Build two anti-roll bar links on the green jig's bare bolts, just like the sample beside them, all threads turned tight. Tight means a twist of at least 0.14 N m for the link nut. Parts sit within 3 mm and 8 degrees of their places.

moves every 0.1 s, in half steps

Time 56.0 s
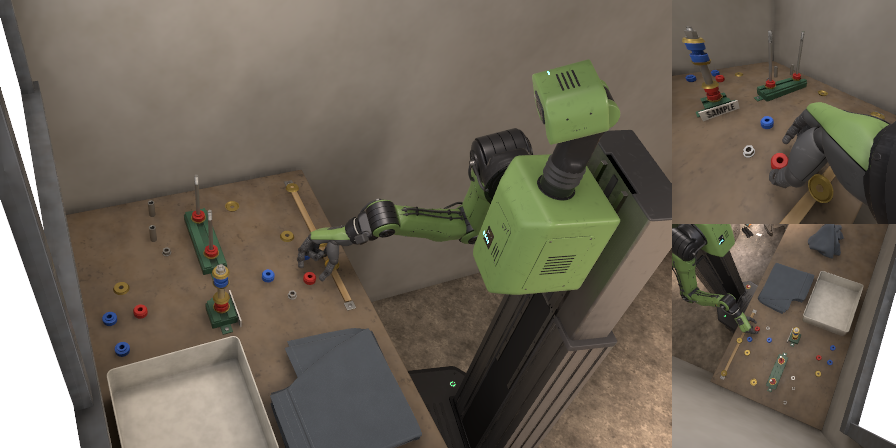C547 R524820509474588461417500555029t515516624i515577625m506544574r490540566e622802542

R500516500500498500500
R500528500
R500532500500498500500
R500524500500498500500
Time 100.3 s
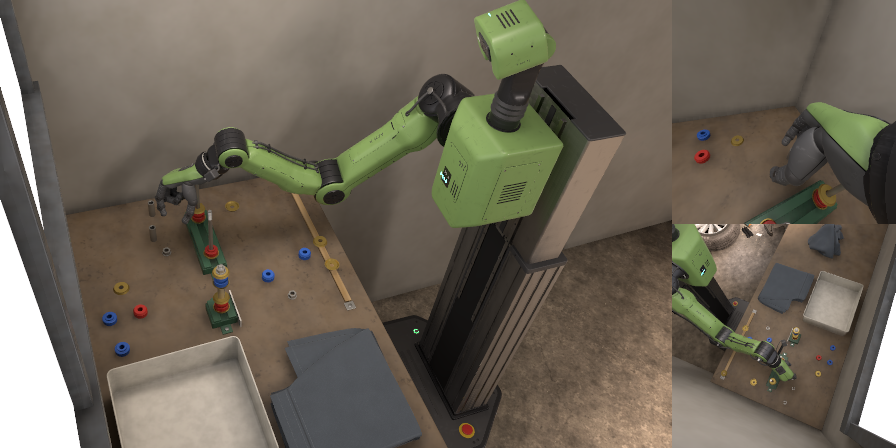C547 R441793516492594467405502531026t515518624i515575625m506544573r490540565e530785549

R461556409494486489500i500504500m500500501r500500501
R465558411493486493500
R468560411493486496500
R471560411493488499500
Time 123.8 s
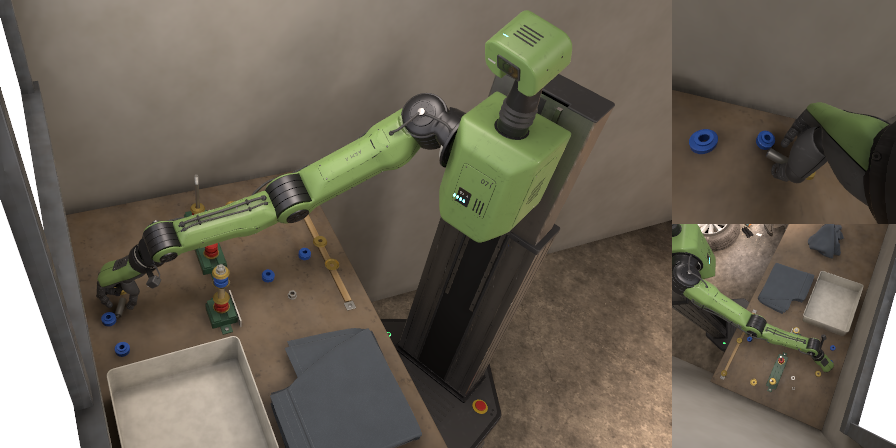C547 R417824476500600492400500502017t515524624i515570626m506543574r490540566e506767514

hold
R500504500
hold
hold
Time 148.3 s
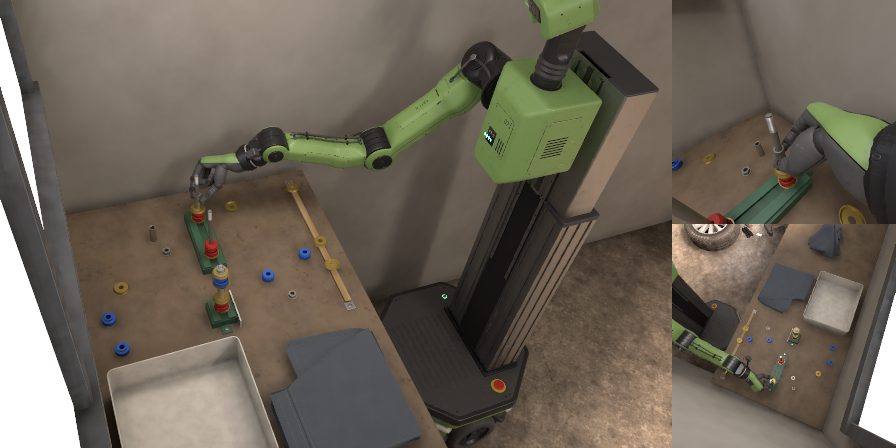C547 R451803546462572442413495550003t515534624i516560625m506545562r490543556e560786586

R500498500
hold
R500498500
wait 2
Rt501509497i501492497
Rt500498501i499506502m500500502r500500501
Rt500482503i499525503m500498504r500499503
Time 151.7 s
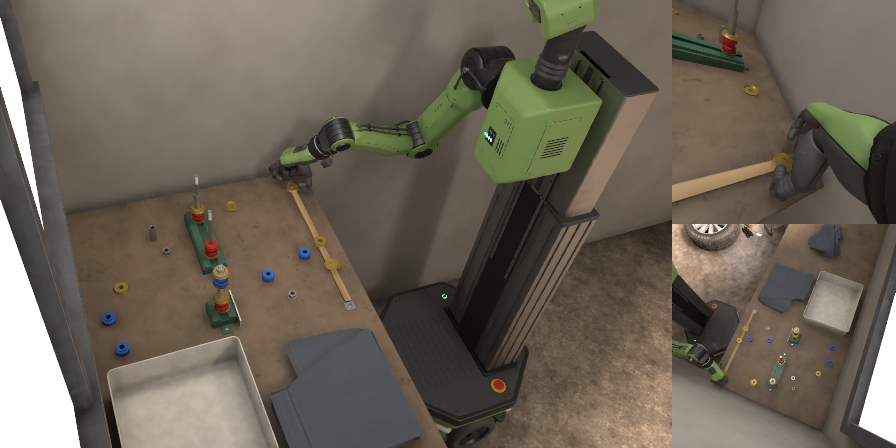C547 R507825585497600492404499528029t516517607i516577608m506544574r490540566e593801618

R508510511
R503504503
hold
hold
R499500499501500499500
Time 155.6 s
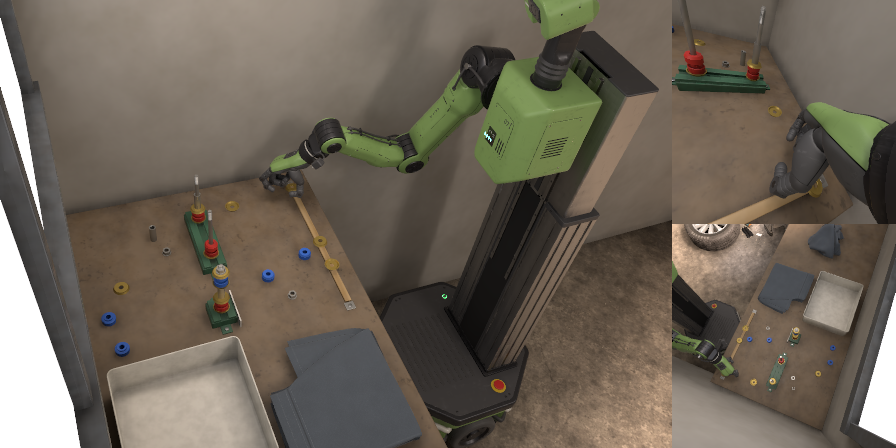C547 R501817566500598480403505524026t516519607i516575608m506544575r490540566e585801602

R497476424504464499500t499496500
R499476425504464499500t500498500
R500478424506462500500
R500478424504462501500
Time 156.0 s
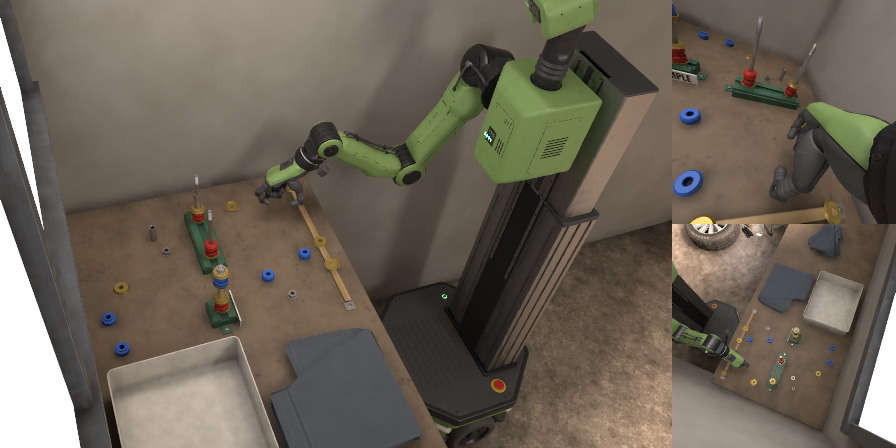C547 R501812550505599485400505498030t516516607i516578608m506544575r490540566e581800588

R502478428504464501500
R500478429506464503500
R502476431504464504500
R502478431504464504500
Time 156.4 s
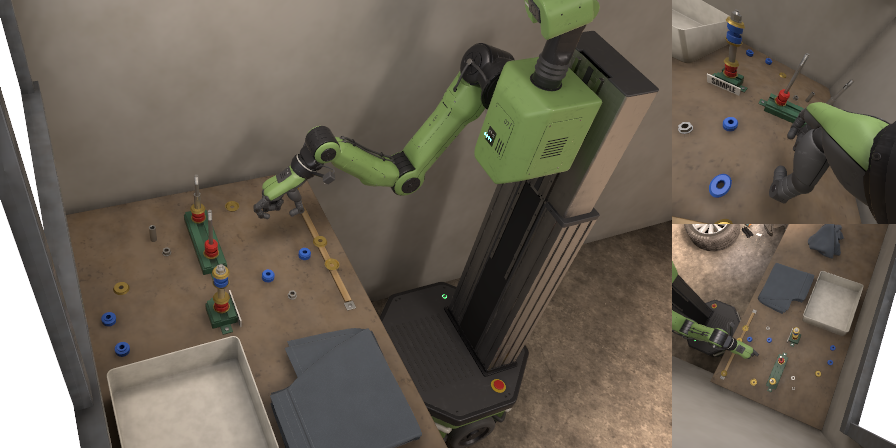C547 R502808536506599490404503472030t516516607i516578608m506544575r490540566e579797576

R503478432506464506500
R503480435504466507500
R504480439504468507500
R504484451503474506500
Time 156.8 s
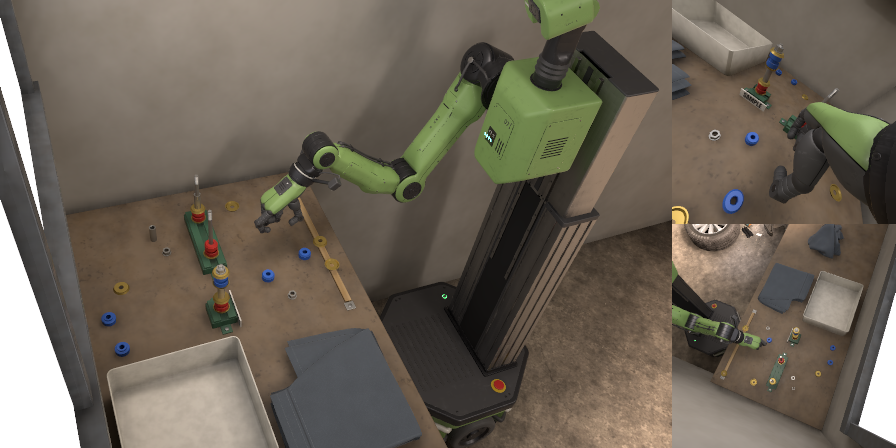C547 R502804524503600495413501450030t516516607i516578608m506544575r490540566e577794566

R501490473503486503500
hold
R500500500
hold
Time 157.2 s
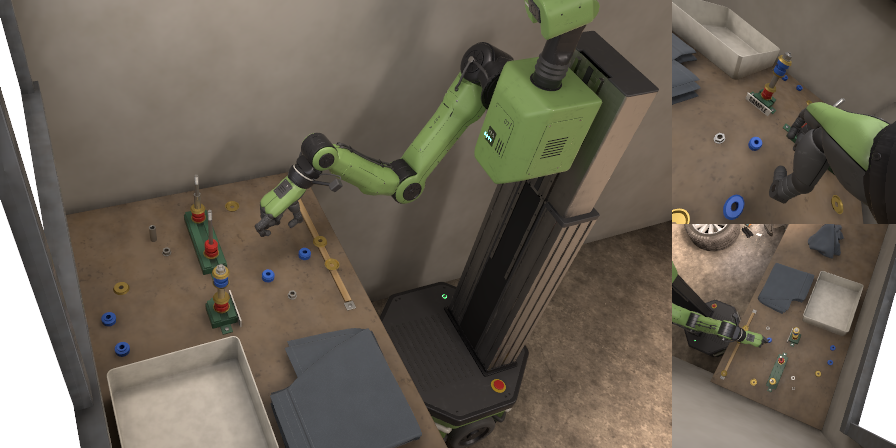C547 R502803522503600496415500447030t516516607i516578608m506544575r490540566e577792564

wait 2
R501502499
hold
R501500499500500500500
hold
R500500500
hold
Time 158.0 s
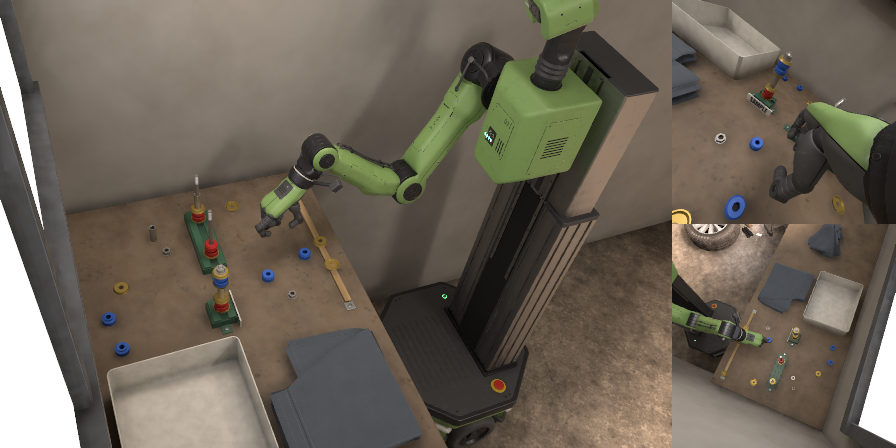C547 R502803521503600496415500447030t516516607i516578608m506544575r490540566e577792563

B495500500
B483500500
B468500500
B455500500
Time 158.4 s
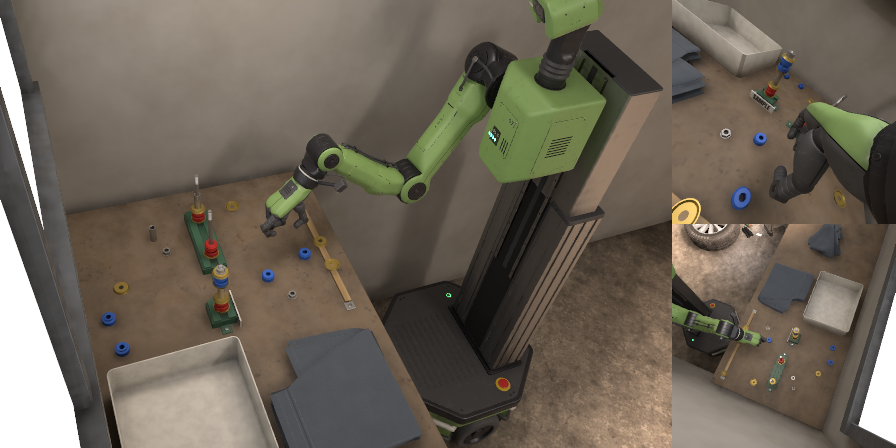C547 R507804524504600496415501447030t516516607i516578608m506544575r490540566e583792566

B445500500
B439500499
B438500499
B442500500
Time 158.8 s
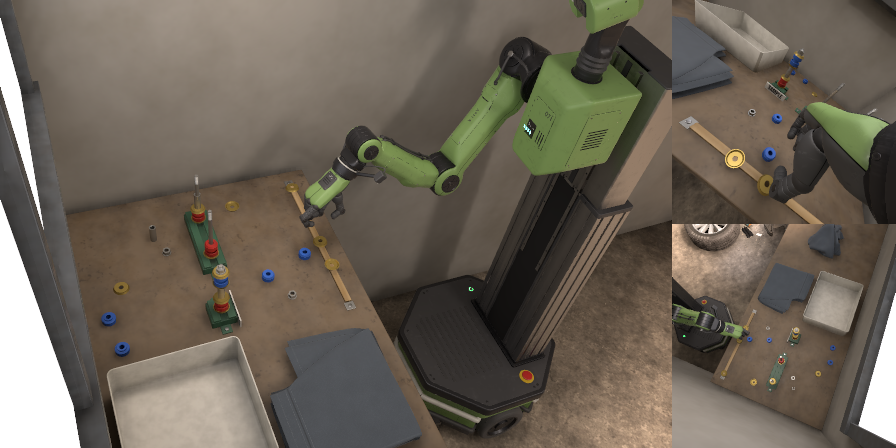C547 R530803533503600496415500447030t516516607i516578608m506544575r490540566e605792575

B449500500
B460500500
B474500500
B489500498
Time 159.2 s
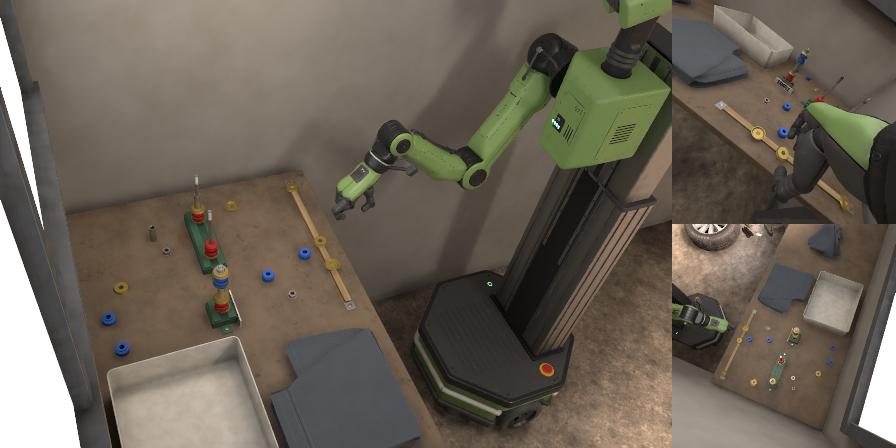C547 R547803540503600495415500447030t516516607i516578608m506544575r490540566e621792582

B499500489
B502500472
B501500454
B500500440
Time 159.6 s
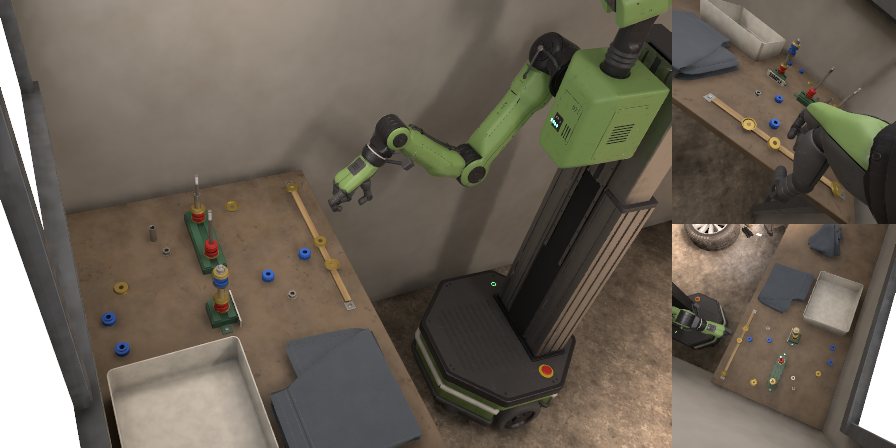C547 R544804550503600496412501453030t516516607i516578608m506544575r490540566e622792587

R501498504 B500500434
B500500433
B500500440
R501500499 B500500452
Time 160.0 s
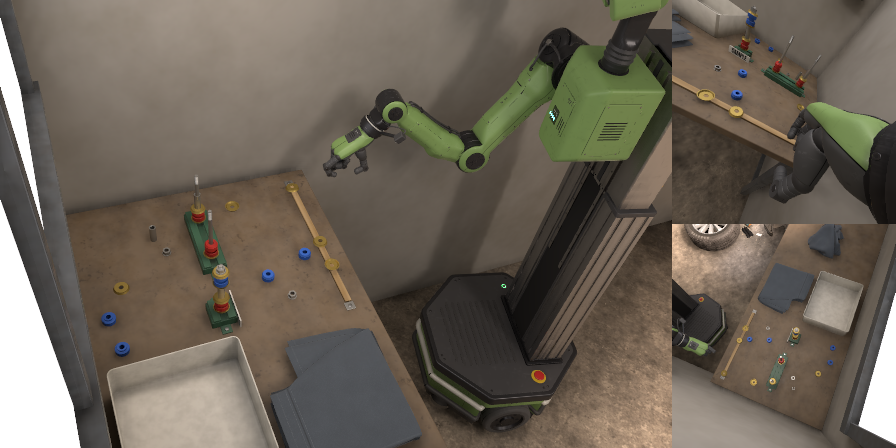C547 R541803579502600495405500470030t516516607i516578608m506544575r490540566e624792600

B500500469
hold
R499500496
hold
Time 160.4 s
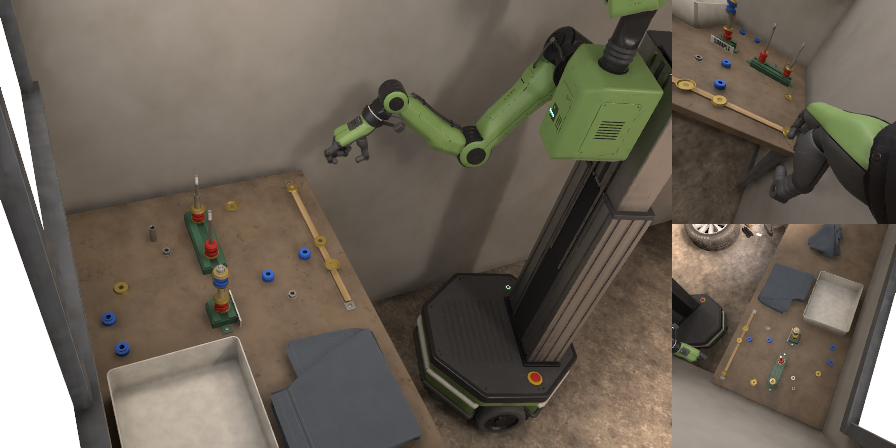C547 R542803587502600495403500476030t516516607i516578608m506544575r490540566e626792604

hold
hold
hold
hold
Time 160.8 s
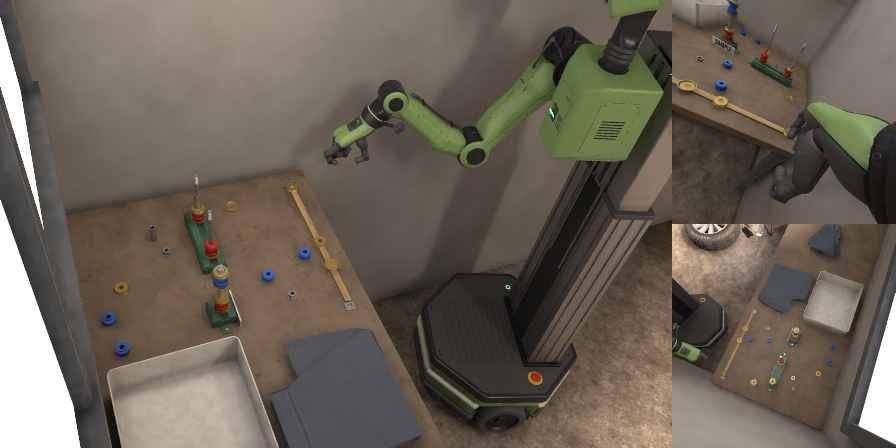C547 R542803587502600495403500475030t516516607i516578608m506544575r490540566e626792604

R479512499501502499500
R456526496501502496500
R435538494501502496500
R425546493500504497500
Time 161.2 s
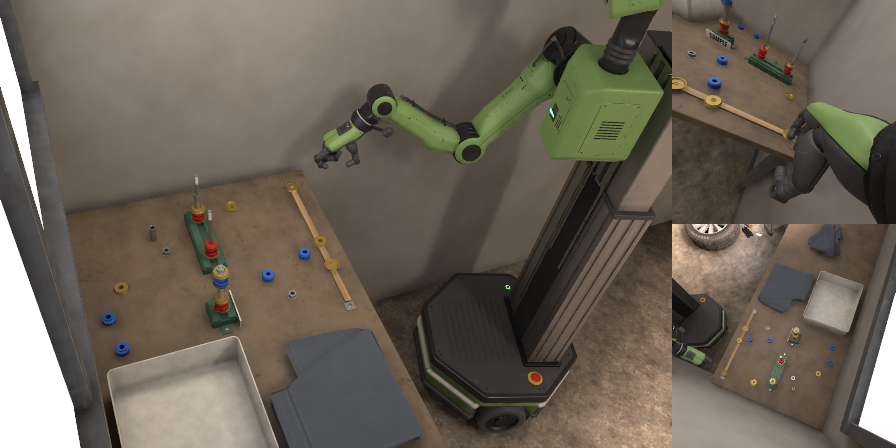C547 R534808586504600496403503476030t516516607i516578608m506544575r490540566e621789604

R421548491500504500500
R422548493501504501500
R426546497501504504500
R432544500500506506500
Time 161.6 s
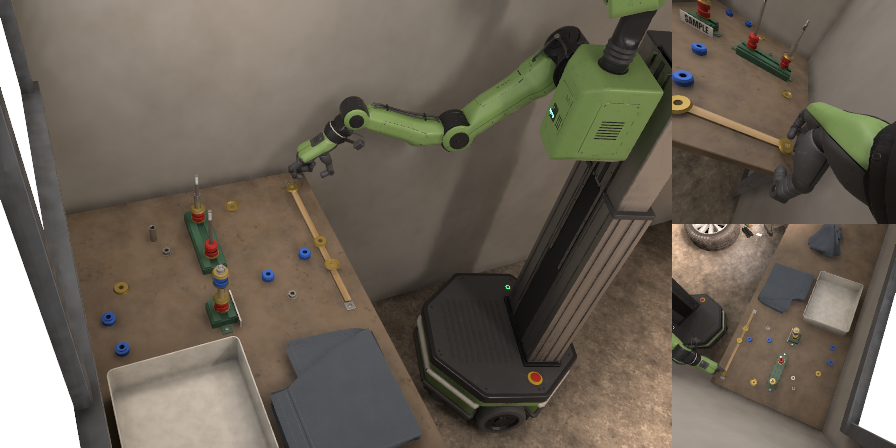C547 R518818584504600496402503479030t516516607i516578608m506544575r490540566e611780605

R442540504499508507500
R455532508497508506500
R473524510499506504500
R486516508499504501500
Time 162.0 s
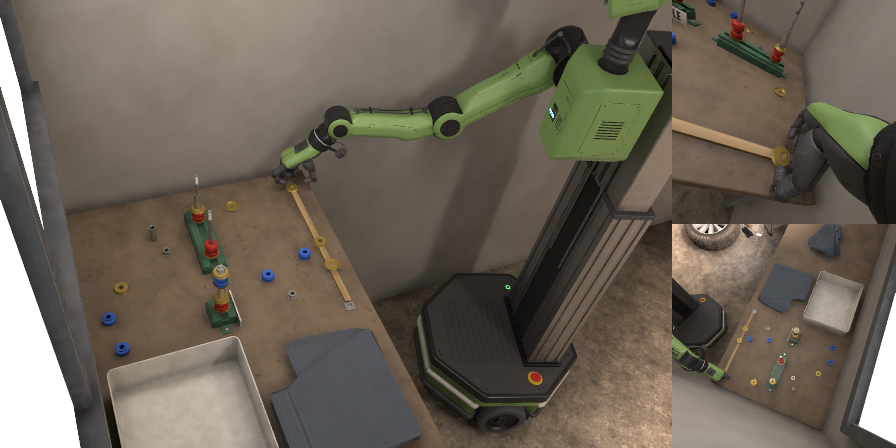C547 R509825585501600495401500484030t516516607i516578608m506544575r490540566e604772607

R494510506
hold
hold
hold
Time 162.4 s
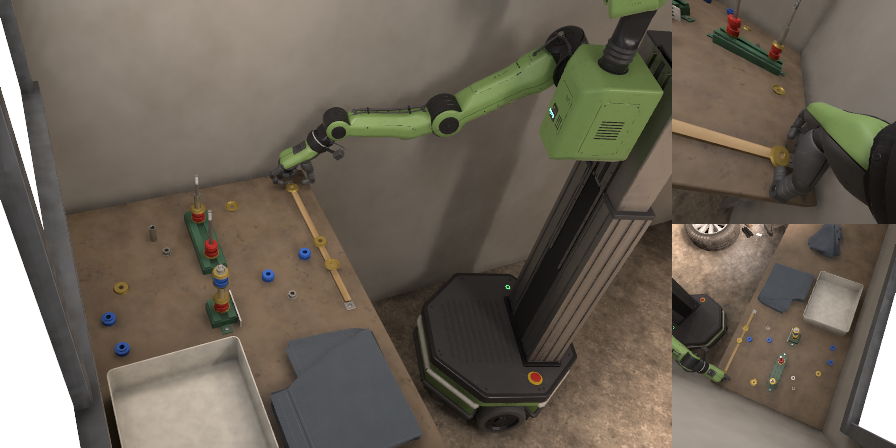C547 R508826586501600495401500485030t516516607i516578608m506544575r490540566e603771607

R499508501500502497500
R497514503500502494500
R497518503500502494500
R497518503500504494500
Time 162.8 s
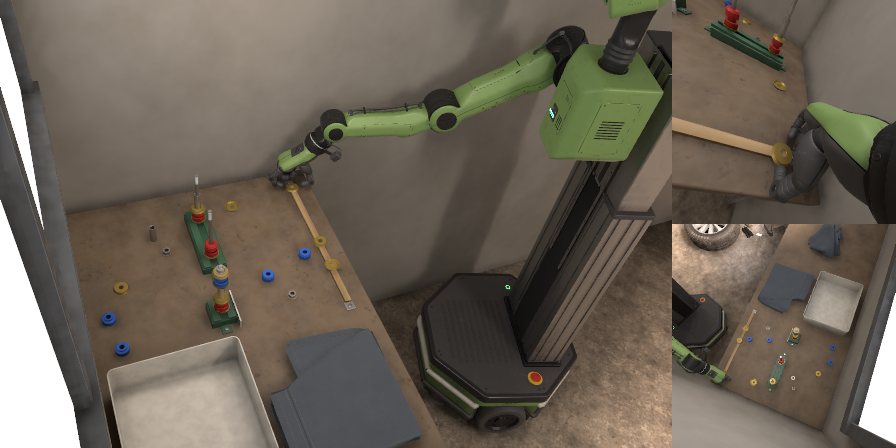C547 R508829586504600495401504486030t516516607i516578608m506544575r490540566e601767607

R500514503
R500508503500502497500
hold
hold
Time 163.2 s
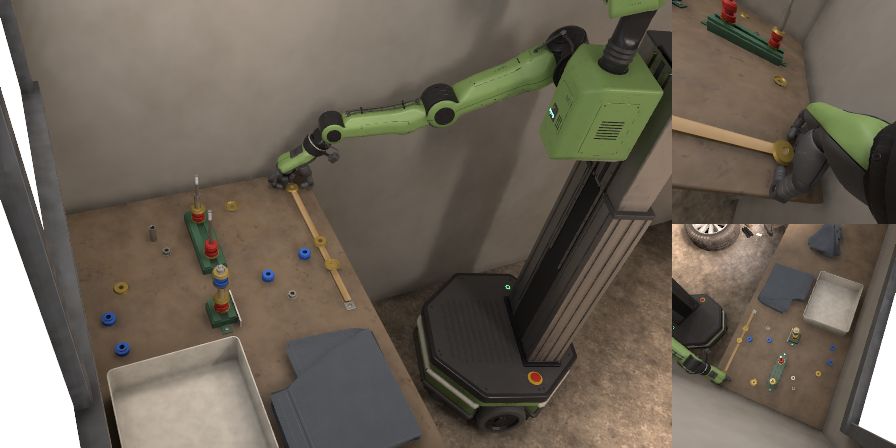C547 R508831587506600495401505488030t516516607i516578608m506544575r490540566e598764607

hold
Rt501508499i501492500
Rt501506500i500499500r500500499
Rt500504499i500497499m500500498r500500498
Rt500502500i500495500m500500499r500500499
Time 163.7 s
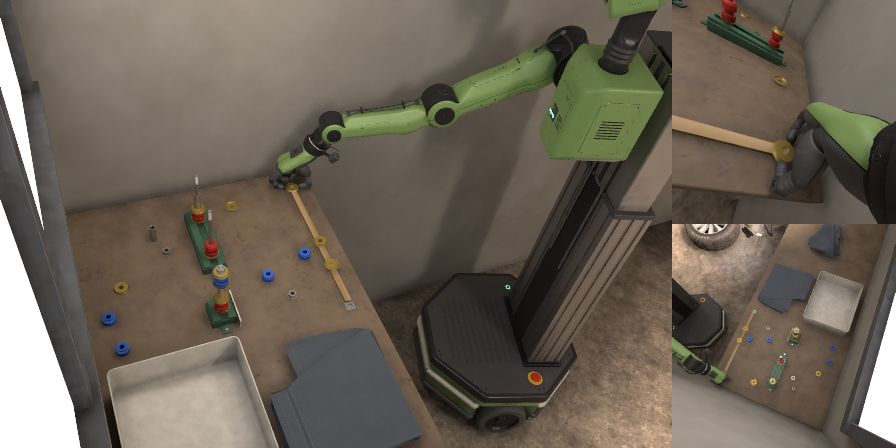C547 R508831587506600495401505488023t516521607i516575607m506544574r490540566e598764607

Ri500495500m501500500
Rt501502500i501496500m500500501r500500501
Rt501502500i501496500
Rt501503500
Rt500500499i500498500
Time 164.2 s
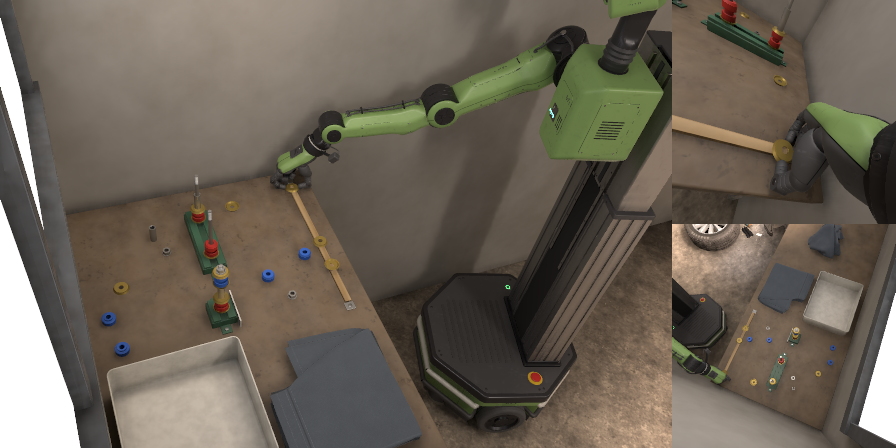C547 R508831587506600495401505488018t517523607i517569608m506544574r490540566e598764607

Rt500502499i500497499m500500497r500500498
Rr500500497
Rt500504499i500496498m500500497
Ri501496499m500500497r500500497
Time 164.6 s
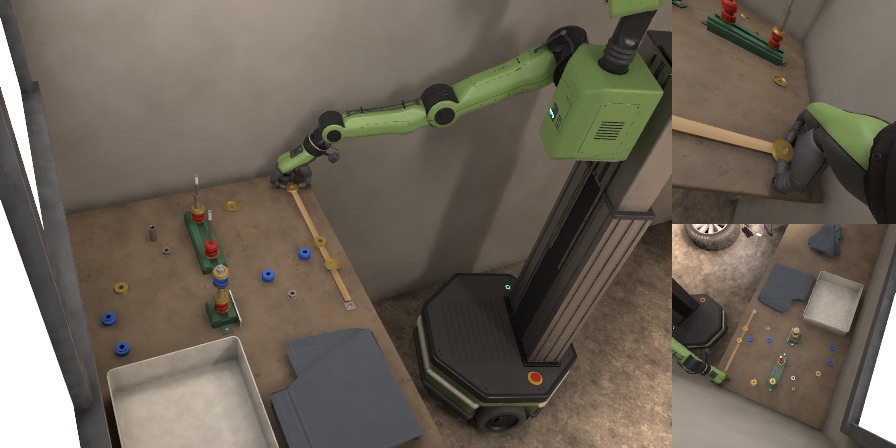C547 R508831587506600495401505488017t517524606i517568607m506544571r490540563e598764607

Rm500500497r500500497
Rm500500497
Rm500500498r500501498
Ri500496499
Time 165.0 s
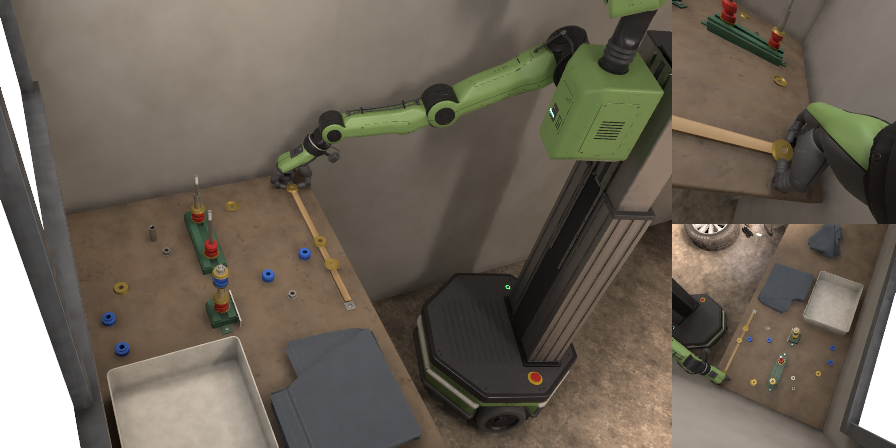C547 R508830587506600495401505488016t517525606i518568608m506544568r490541560e598764607

R500500500
R500494500
R500486500
R500478500
